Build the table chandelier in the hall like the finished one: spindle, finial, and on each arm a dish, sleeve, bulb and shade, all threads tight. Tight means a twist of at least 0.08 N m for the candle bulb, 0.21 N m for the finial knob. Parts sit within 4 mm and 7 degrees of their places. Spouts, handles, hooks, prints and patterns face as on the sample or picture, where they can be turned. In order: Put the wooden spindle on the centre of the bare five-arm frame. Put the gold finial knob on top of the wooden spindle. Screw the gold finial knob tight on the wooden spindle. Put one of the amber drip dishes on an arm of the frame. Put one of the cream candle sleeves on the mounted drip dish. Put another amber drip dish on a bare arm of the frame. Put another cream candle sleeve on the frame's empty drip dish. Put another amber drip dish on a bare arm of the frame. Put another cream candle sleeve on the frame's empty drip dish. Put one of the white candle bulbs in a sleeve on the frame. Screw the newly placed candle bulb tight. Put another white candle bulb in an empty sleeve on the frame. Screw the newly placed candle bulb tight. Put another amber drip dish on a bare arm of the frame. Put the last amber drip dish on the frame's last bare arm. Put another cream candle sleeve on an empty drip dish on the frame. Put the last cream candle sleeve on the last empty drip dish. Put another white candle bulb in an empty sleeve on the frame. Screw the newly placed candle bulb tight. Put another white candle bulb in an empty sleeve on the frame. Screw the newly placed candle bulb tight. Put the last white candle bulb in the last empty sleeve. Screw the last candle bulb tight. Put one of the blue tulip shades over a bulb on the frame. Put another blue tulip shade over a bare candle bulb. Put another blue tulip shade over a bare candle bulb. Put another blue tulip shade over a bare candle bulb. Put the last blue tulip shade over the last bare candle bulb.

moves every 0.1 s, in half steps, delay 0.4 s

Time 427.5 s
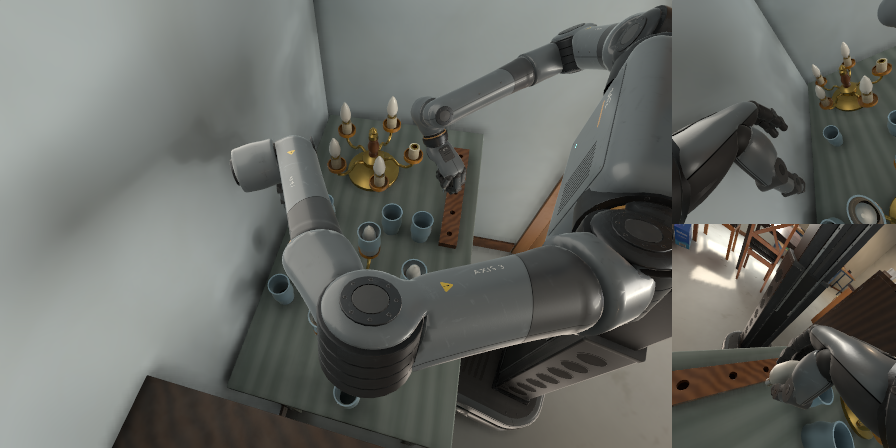C559 R555714421500600500553500415026t516525623i525568625m506566624r487541558e623644452 L456662373500600500520500402076t516500624i528407625m506407625r487460567e499586274

R452460572
R466494554500500500500
R478514533
R492520515
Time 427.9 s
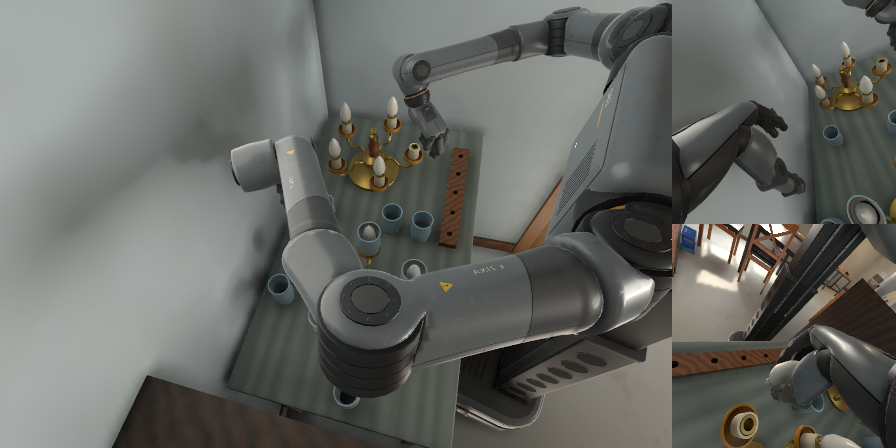C559 R543698439500600500553500415026t516524623i525568625m506566624r487542557e614637455 L456661373500600500520500402076t516500624i528407625m506407625r487460567e499586274

R499518504
R500512500
R500506500
hold
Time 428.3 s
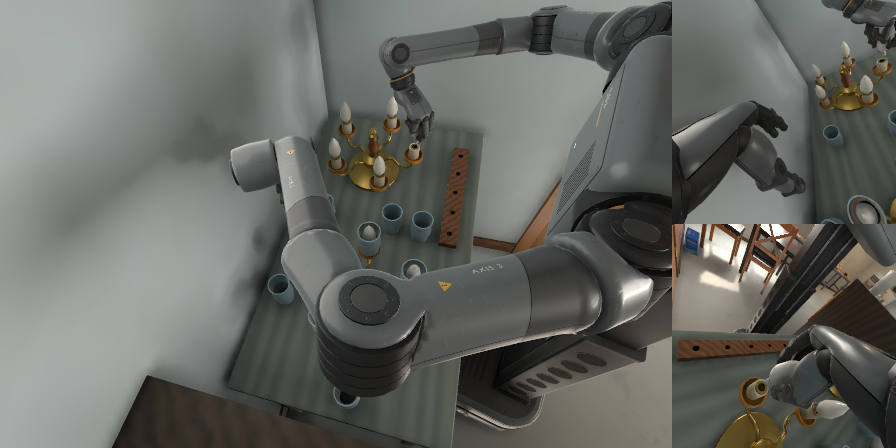C559 R539700445500600500553500415026t516524623i525568625m506566624r487542557e608636455 L456662373500600500520500402076t516500624i528407625m506407625r487460567e499586274

hold
hold
hold
R500504500499500498500
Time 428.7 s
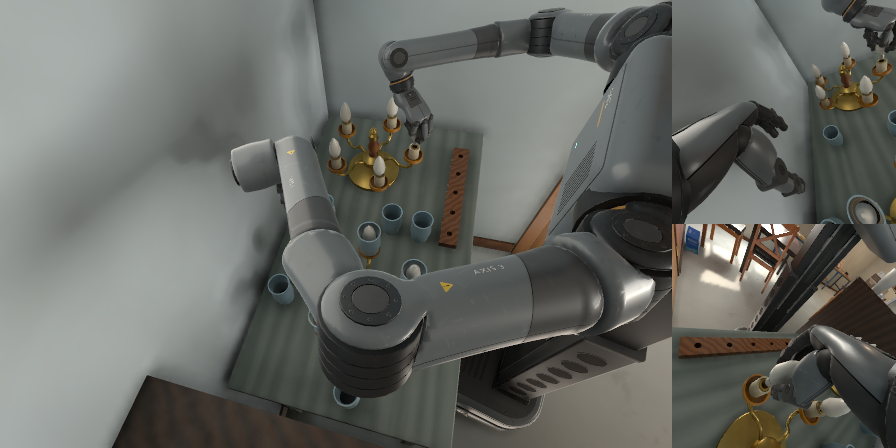C559 R539702445500600500553500415026t516524623i525568625m506566624r487542557e608637454 L456661373500600500520500402076t516500624i528407625m506407625r487460567e499586274

R500510500
R498518501498500499500
R500526500
R500522500
R502512499
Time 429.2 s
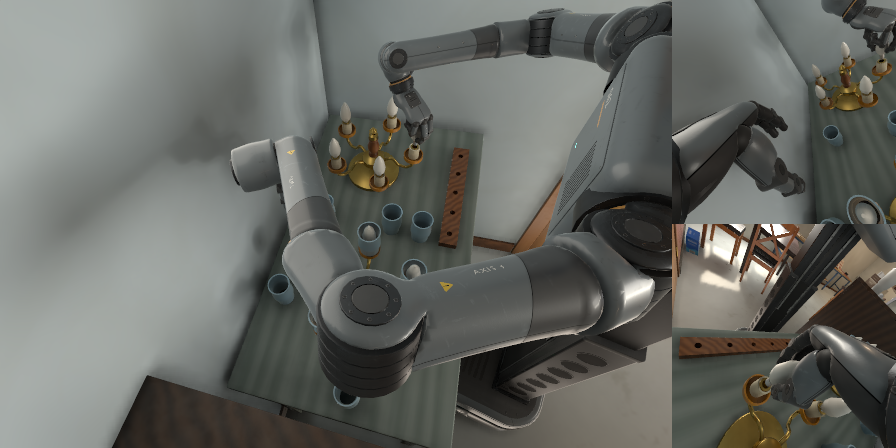C559 R539703445501600500553499415026t516524623i525568625m506566624r487542557e607637454 L456661373500600500520500402076t516500624i528407625m506407625r487460567e499586274

hold
hold
R500504500
hold
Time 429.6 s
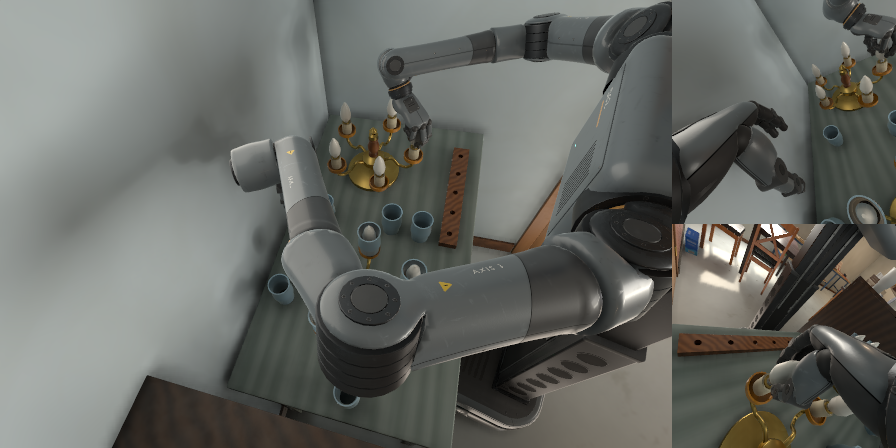C559 R539707445501600499553498415026t516524623i525567625m506566624r487542557e606639453 L456661373500600500520500402076t516500624i528407625m506407625r487460567e499586274

R500502500502504499500
R500504500502528499500
R500504500500554500500
R502504499498580501500
R502504499499600502500
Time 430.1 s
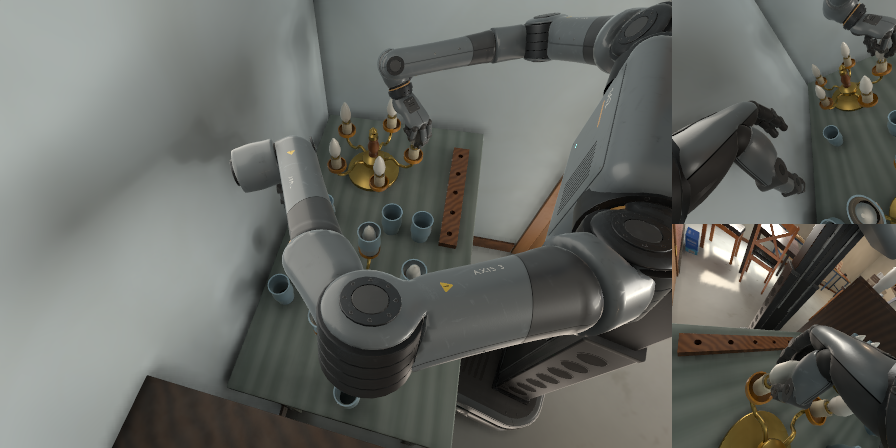C559 R539707445501600500549499413026t516524623i525567625m506566624r487542557e606639453 L456661373500600500520500402076t516500624i528407625m506407625r487460567e499586274

R502504499501608502500
R502504499500608500500e599492496
R502504499500608500500
R502504499501608502500
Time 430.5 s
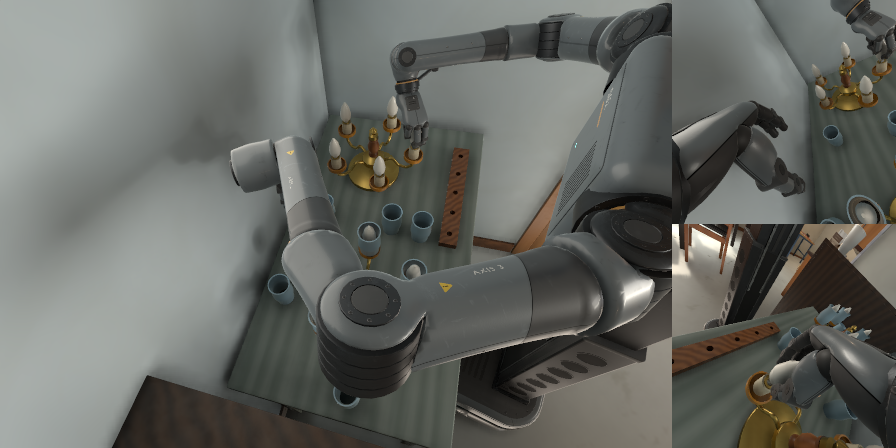C559 R539707445501600499488499401026t516524623i525567625m506566624r487542557e619640454 L456662373500600500520500402076t516500624i528407625m506407625r487460567e499586274

R502506499501604502500
R501506498499600502500e570518461
R501504496499598502500
R501504496501598502500e541586411
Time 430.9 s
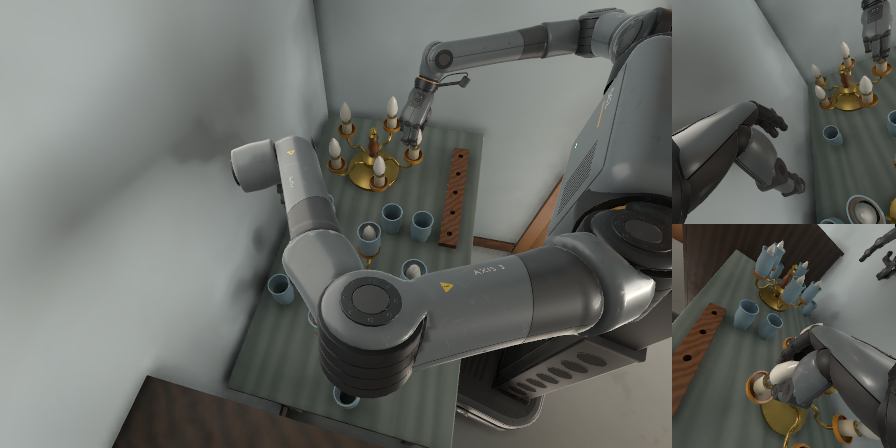C559 R539707445500600499426500433026t516524623i525567625m506566624r487542557e640638452 L456661373500600500520500402076t516500624i528407625m506407625r487460567e499586274

R499504496501600502500t504514497r500501499
R499504496501606502500
R499504496502610501500
R499504496502610501500
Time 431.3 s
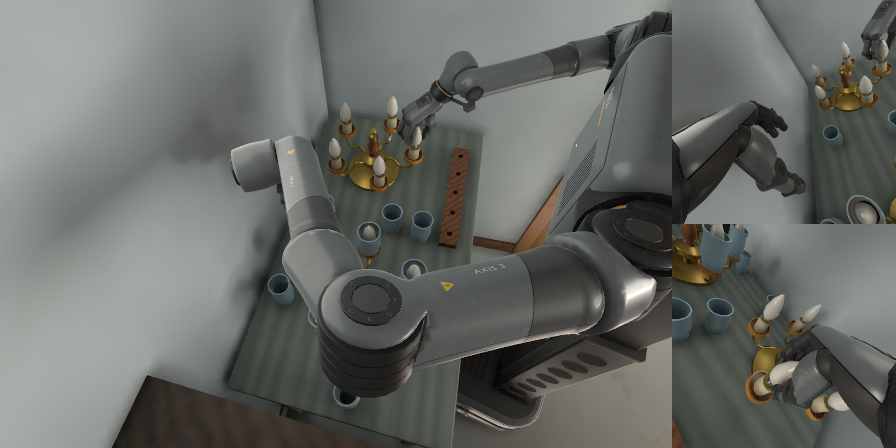C559 R539707446499600499400499501026t515524623i525567625m506566624r487542557e652648440 L456661373500600500520500402076t516500624i528407625m506407625r487460567e499586274

R499504496500608500500e425564405
R498504499500608500500
R497504497502598499500
R497504497502580499500e426514474
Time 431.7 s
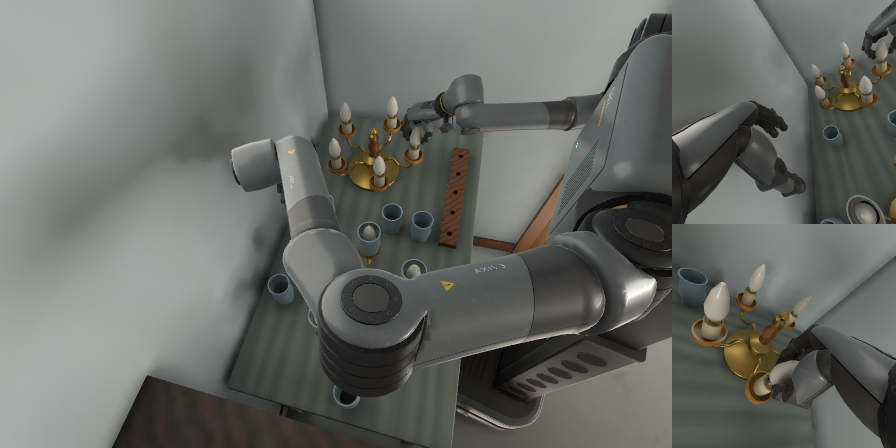C559 R539707446498600500439498579026t516525623i525567625m506566624r486543556e645668414 L456661373500600500520500402076t516500624i528407625m506407625r487460567e499586274

R497504497500552500500e456502505
R498502499500522500500
hold
hold
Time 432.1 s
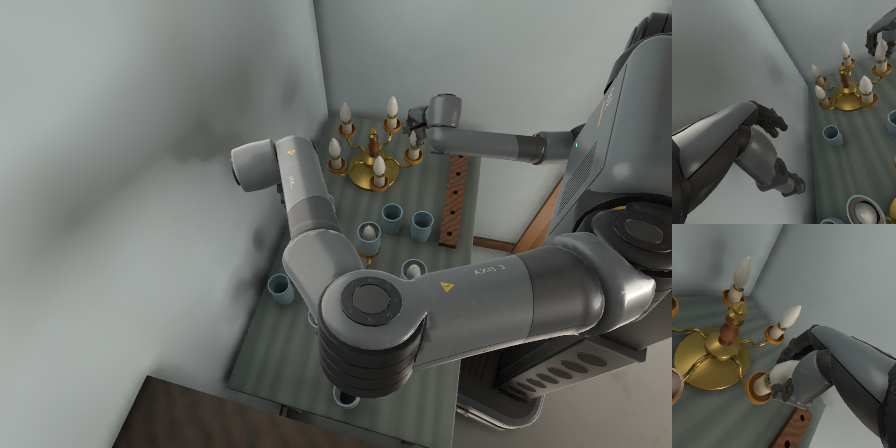C559 R539707446499600502500498600026t516525623i525568625m506566624r486543556e628675402 L456661373500600500520500402076t516500624i528407625m506407625r487460567e499586274

Rt503513497
R499500498498498499500t501506499i500496499m500497499
R502496499498494499500t500499500i500501500m500500501
R502496499498490499500m500501500
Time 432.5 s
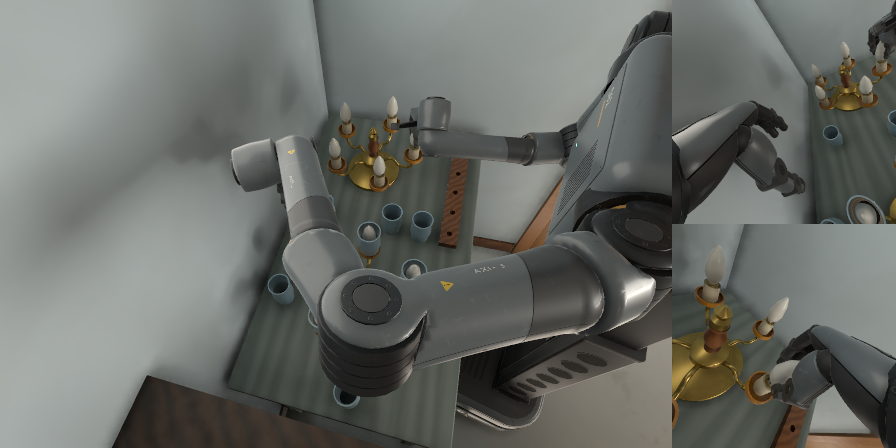C559 R539707446499600502506498600026t516525623i525568625m506566624r486543556e625675403 L456661373500600500520500402076t516500624i528407625m506407625r487460567e499586274

R500496500500484500500t500498500i500501500m500501500
R500498500500466500500t500498500i500501500m500502499
R502498499500446500500t500497500i500503500m500503500
R500498500498424501500t500494500i501507500m500508500r500498504e573476550
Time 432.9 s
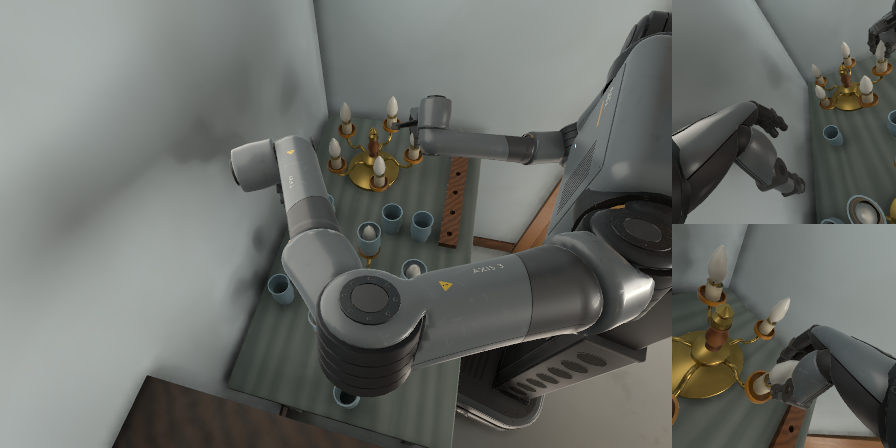C559 R539707446500600500501500600029t516523623i526569625m506567625r486543556e626675403 L456662373500600500520500402076t516500624i528407625m506407625r487460567e499586274

R501500502498408501500t500496500r500497506 L501500502
R503500503500402500500i500503500r500498507
R501500502500402500500r500499506e566436583
R498498501498400501500r500500504
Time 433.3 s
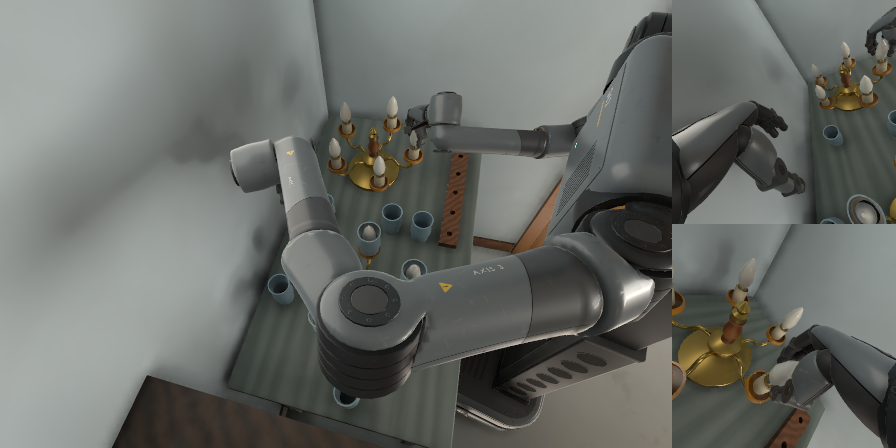C559 R539706446500600500454500589040t516519623i526575625m506574625r487542558e637672410 L456662373500600500520500402076t516500624i528407625m506407625r487460567e499586274

R498498501498400501500r500500503
R498498501498402501500 L499502498
R499498502498404501500
R499498502498406499500e461406586
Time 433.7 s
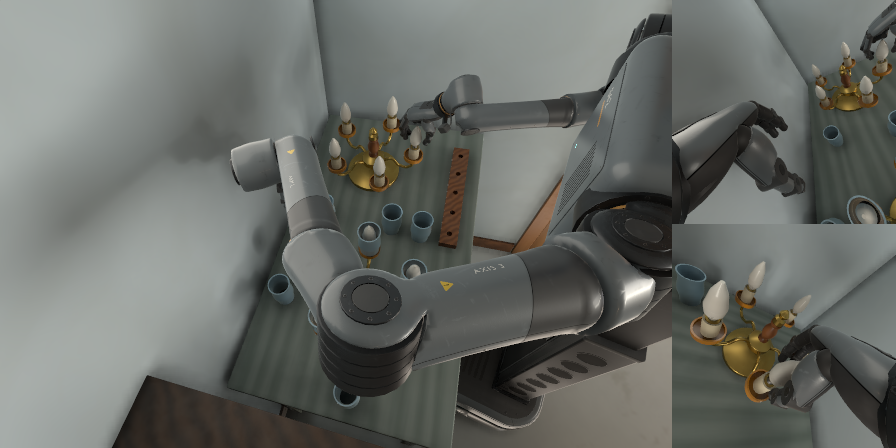C559 R539706445501600500406500533043t516517623i526576625m506577625r487540565e651659428 L456661373500600500520500402076t516500624i528407625m506407625r487460567e499586274

R499498504499406498500
R499498502498404501500
R496496501498402501500
R498496499498400499500
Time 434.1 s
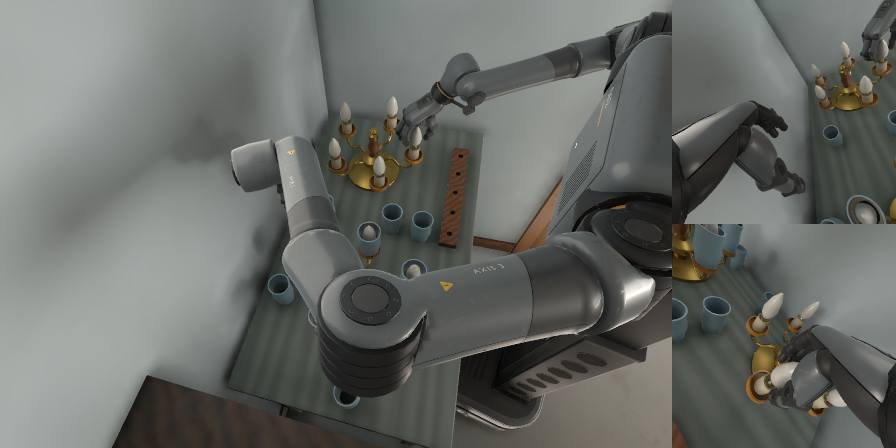C559 R539707445501600501405501470043t516517623i526576625m506577625r487540567e648638449 L456662373500600500520500402076t516500624i528407625m506407625r487460567e499586274

R498496499497398497500
R498496499498398499500
R498498499499398498500
R499498496501400498500
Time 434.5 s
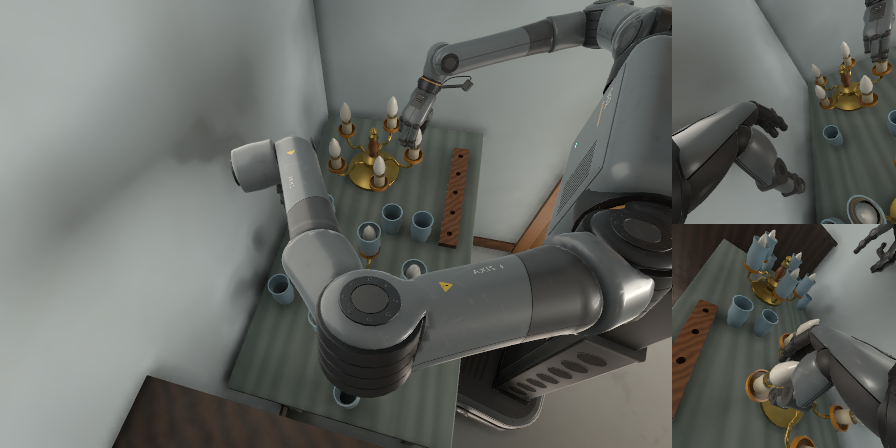C559 R539707445500600501450501414043t516517623i526576625m506577625r487540567e633635455 L456662373500600500520500402076t516500624i528407625m506407625r487460567e499586274

R499498498501400498500
R500498500501398498500
R498498499501400498500e429470500
R498498499501414498500e442454509
